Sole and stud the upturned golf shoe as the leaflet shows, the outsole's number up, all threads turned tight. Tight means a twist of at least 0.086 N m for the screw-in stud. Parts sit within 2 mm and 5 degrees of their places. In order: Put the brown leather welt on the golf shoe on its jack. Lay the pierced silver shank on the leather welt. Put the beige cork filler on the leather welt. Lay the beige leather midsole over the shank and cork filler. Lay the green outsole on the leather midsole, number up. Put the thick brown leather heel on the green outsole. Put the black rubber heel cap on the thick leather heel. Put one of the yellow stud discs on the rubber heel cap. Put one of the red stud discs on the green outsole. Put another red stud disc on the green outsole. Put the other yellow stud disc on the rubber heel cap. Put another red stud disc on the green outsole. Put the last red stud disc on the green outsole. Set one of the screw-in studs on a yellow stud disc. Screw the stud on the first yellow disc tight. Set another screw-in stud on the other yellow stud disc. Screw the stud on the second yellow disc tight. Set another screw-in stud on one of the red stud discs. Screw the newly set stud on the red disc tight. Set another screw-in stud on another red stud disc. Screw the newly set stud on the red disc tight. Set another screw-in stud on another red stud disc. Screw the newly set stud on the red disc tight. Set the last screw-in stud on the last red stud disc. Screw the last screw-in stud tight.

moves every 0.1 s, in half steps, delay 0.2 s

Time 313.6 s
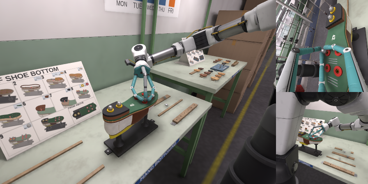C527 R513575378510542410495591542011t500492698i512506700m487506699e592524459

R500504500t500500499
R499502502t500500499
R501500504i495500498m505500499
R500500506
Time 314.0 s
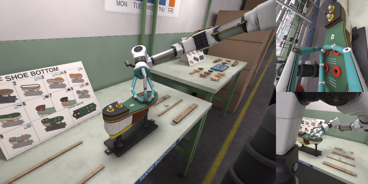C527 R513576378510542410495591542011t500491699i512505699m487505699e592525459

R500500506
R499500508
R499500508
R499500508t500501500i497500499m504501499
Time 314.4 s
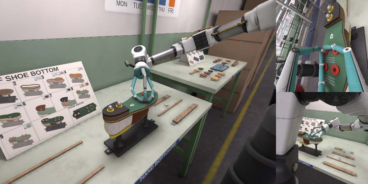C527 R513576379510542410495591542012t500490698i512505699m487505699e592524459

R500500506t500501500i499500500m501500500
Rt500499500i501500500m499500500
Ri501501500m498501500
Rt500499500i502502500
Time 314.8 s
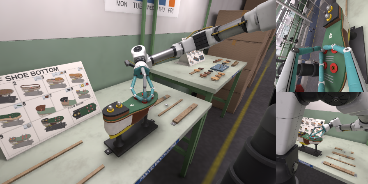C527 R512576381510542410495591542013t500489699i512505699m487505699e592524459

Rt500499500i502502500m498502500
Rm497502500
Ri502503500m497503500
R501498496502500501500t500499499i503503500m496503500
R502492494516498501500t500495500i505506501m495506501
R501486492532496504500t500494500i505507501m495507501
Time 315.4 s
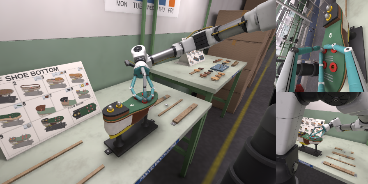C527 R512576381510543410495590542017t500487699i514505698m485505699e592524459

R500480487550490508500t500495501i505507501m496508501
R499478483561482512500i503505501m499503501
R500478481567474513500i500501500m502499500
R499482479568468516500t500501500i498498500m502498500
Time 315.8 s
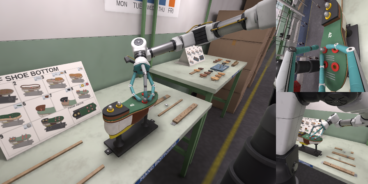C527 R513575381512559420491581559031t500481699i519512699m480512699e590518461

R500486481565460519500i496496500m504497500e422406475
R500490481560454522500t500502500i497497499m503498499e423412466
R502494482555450524500t500503499i496497498m505497498
R504496482550448527500t500501500i498499499m502498499
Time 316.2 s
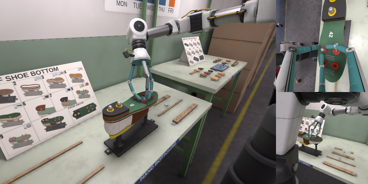C527 R513575380517586452470551581026t500481699i517510700m483510700e579503460

R506498483545444529500t500502499i496498499m504498499
R507500485541444530500t500499501i501500501m499500501
R506502487535448528500t500502500i498499500m502499500
R506504489528456524500t500498501i502501501m497501501
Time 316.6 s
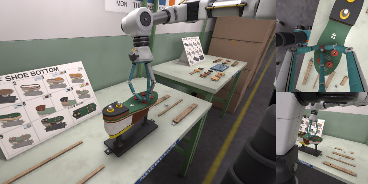C527 R513575380511598483439520577018t500484698i514508698m487508698e568490454

R502502492516472516500
R502500494508486507500
hold
hold
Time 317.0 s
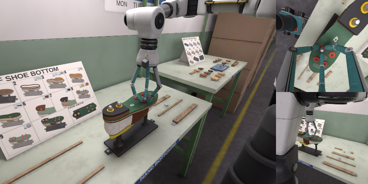C527 R513576380500600500421500562022t500482699i515508699m485508699e563484450

R501498496500500500500
R501498496500492500500
R501498498500456500500
R501498498500412500500
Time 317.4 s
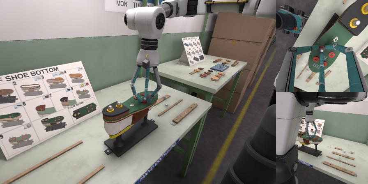C527 R513576380500600500421500561022t500482699i515509699m485509699e563484449

R501498498500380500500e503496503
R503498497500366500500
R501498496500364500500
R501500496500370500500t500503500i498499500m502499500
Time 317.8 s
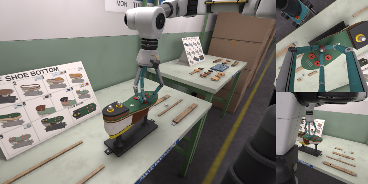C527 R513576380500600500401500515022t500482699i515509699m485508699e563484449

R501498498500408500500t500505500i497498500m504498500
Rt500505500i497498500
Rt500505500i497498500m504498500
R501498496t500505500i496498500m504498500
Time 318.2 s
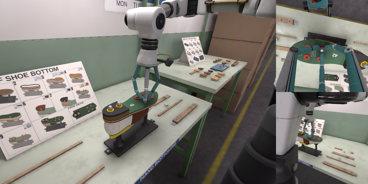C527 R513576380500600500414500449015t500486700i513507699m488507699e564484450

Rt500501500m504498500
Rt500504498i496498498m504498498
Rt500508496i492495496m509495496
Rt500508497
hold
R501500496500506500500
R501500496500544500500
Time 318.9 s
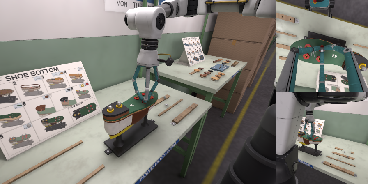C527 R513576380500600500415500448011t500488699i511506699m489506699e563484450

R501500496500588500500i493496498m508495497e500496500
R501498496500622500500
R501498496500634500500
R499498496500636500500
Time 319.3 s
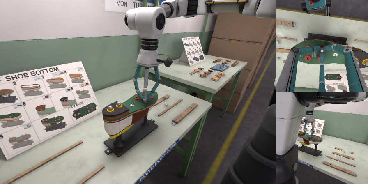C527 R513577380500600500403500476011t500488699i511506699m489506699e563483449

R499498497500638500500
R499498497500638500500
R501498498500638500500
R501500498500638500500
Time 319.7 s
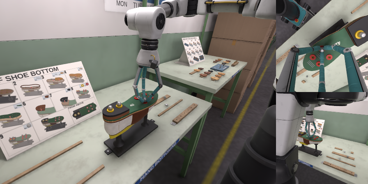C527 R513577380500600500410500544012t500488699i511506699m489506699e563483449

R501500498500638500500
R501500498502638501500e503498503
R501498498502638501500
R501498498502638501500
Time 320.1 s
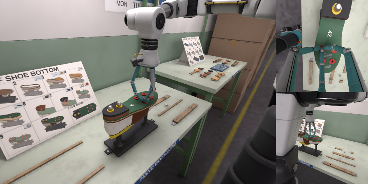C527 R513577380500600500480500598012t500488699i511506699m489506699e563485450

R501500498500638500500
R501498498500638500500e503502503
R501498498500638500500
R501498498500638500500
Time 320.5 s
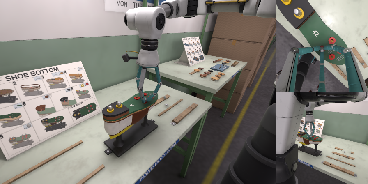C527 R513577380500600500549500587012t500488699i511506699m489506699e563484449

R501498498500638500500
R501498498500638500500i492497497m507495497e500500500
R501498498502636501500
R501498496502636501500
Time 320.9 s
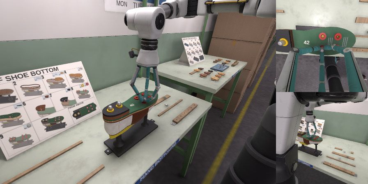C527 R513577380500600500597500525012t500488699i511506699m489506699e564485450

R501498496502638501500
R501498496500638500500
R503498497500638500500
R501498496500638500500
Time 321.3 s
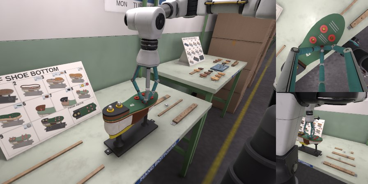C527 R513577380500600500585500447012t500488699i511507699m489506699e563485450

R501498496500638500500e503500503
R501498496500638500500
R501498496500630500500t500505499i494497498m506496498
R501498496500594500500t500502499i498499499m502499499
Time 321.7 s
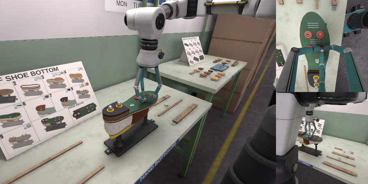C527 R513577380500600500510500400012t500488699i511506699m489506699e563485450

Rt500499500i501500500m499500500
Rt500499500i501501500m499501500
Rt500498500i501501500m498501500
Ri501501500
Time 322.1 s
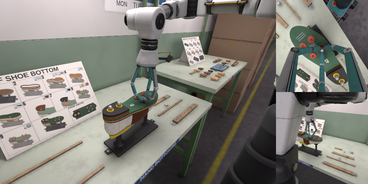C527 R513577380500600500461500408013t500487699i512506699m488506699e564486450

Ri501501500
Rt500499500
Rt500499500m499501500
Rt500499500i501500500
R503498499500494500500t500499500
R503498499500456500500
R503498499500412500500
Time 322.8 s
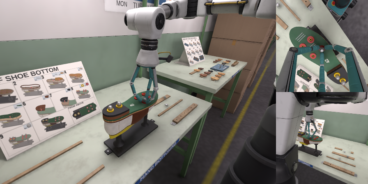C527 R513577380500600500460500408019t500484699i514508699m486508699e564486450

R501498496502378501500
R501498496502366501500e500496500
R501498496500364500500
R501498498500362500500
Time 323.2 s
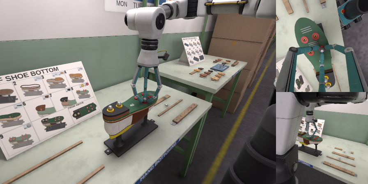C527 R513577380500600500509500400020t500484699i514508699m486508699e564486450

R501498498500362500500
R501498498500362500500e500492500
R501498496500362500500
R501498496500362500500
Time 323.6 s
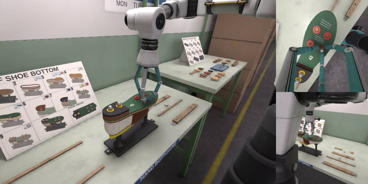C527 R513577380500600500584500446020t500484699i514508699m486508699e564485450

R501498498500362500500
R501498498500362500500
R501498498500364500500
R501498496500364500500
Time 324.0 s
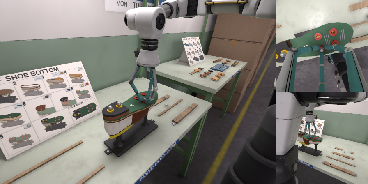C527 R513577380500600500597500524020t500484699i514508699m486508699e563485450

R501498496500362500500e500492500
R501498496500362500500
R499498497500362500500
R501498498500362500500
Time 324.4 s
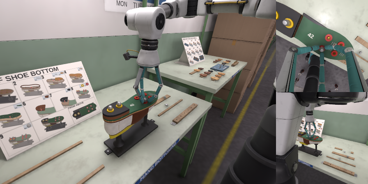C527 R513577380500600500558500581020t500484699i514508699m486508699e563485450

R501498498500362500500
R501498498500362500500
R501498496500362500500e503498503
R501498496500362500500
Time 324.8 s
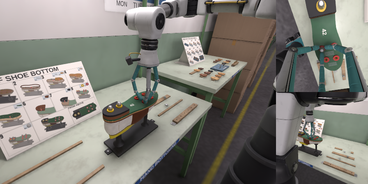C527 R513577380500600500481500598020t500484699i514508699m486508699e563484449

R501498498500362500500
R501500498500362500500
R501500498500364500500
R501498498500364500500
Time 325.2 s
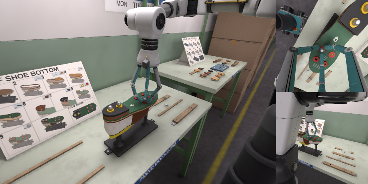C527 R513577380500600500416500554020t500484699i514508699m486508699e563484449

R501498496500362500500e500492500
R501498496500370500500t500503500i498499500m502499500
R501498496502408501500t500505500i496498500m504498500
R501496496500452500500
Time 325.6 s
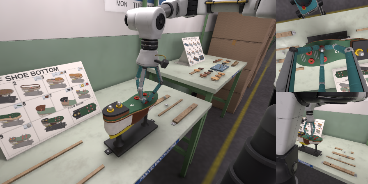C527 R513577380500600500403500476020t500484699i514508699m486508699e564484450

Rt500505500i496498500m504498500
Rt500502499i498499499m502499499
Rt500506498i493496497m507496497
Rt500509496i488493495m512493495
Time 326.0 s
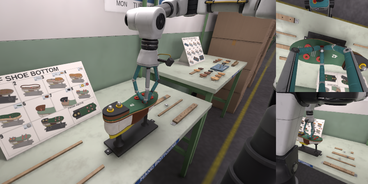C527 R513577380500600500415500448013t500488700i511507700m488507700e563483450

R501498498502500501500t500511496i487492495m514492495
hold
Rm513493495
R501498498500508500500
R501498498500544500500i487492495
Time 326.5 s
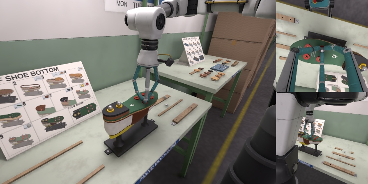C527 R513577380500600500415500448011t500489699i511506699m490506699e563483449

R501498498500588500500
R501498496500622500500
R501498496500634500500
R501498496500636500500
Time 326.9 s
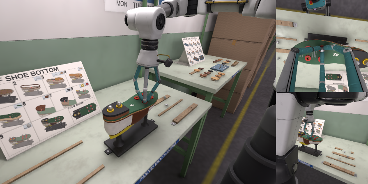C527 R513577380500600500406500467011t500489699i511505699m491507699e563483449

R501498496500638500500i486494495m511491495
R501498496500638500500e503498503
R501498498500638500500
R501498498500638500500
